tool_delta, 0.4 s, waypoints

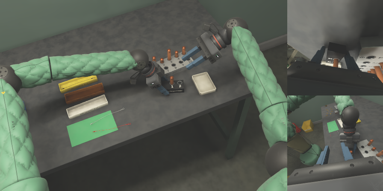R 89 825 793, -84 50 -23, -26 0 97, 38. L 1 1020 839, 50 87 0, 0 0 100, 61. Camera 1043, -8 79 61, 100 10 0

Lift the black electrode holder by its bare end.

R500500503 L498500496500500500479
